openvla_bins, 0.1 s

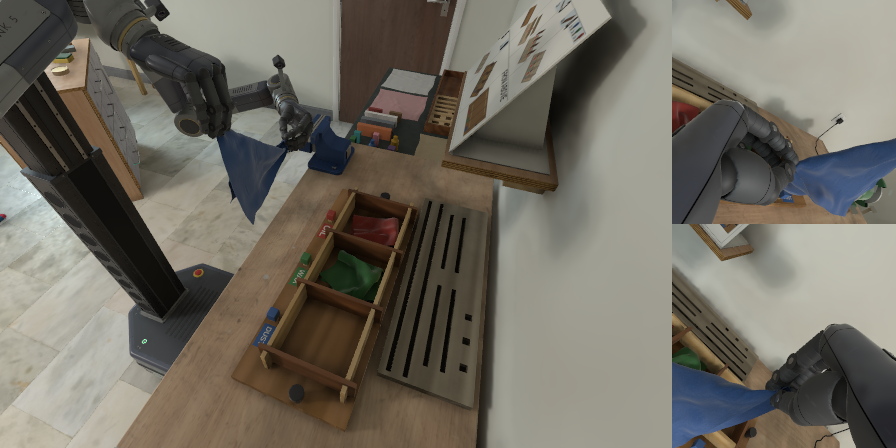R -182 -155 517, 21 80 56, 95 -4 -30, 0, tips 14 43 124, 24 50 125, 5 49 126, -13 47 122, -27 49 110. L -122 -209 785, -35 74 -57, -94 -27 23, 0, tips 16 -49 121, 22 -56 125, 4 -55 124, -12 -52 122, -28 -54 109. Base. Camera 720, 1 -68 -74

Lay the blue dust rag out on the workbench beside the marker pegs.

128 128 128 128 128 128 0 128 128 128 128 128 128 128 128 128 128 128 128 128 128 128 128 128 128 128 128 128 0 128 128 128 128 128 128 128 127 128 128 128 128 128 127 128 128 128 128
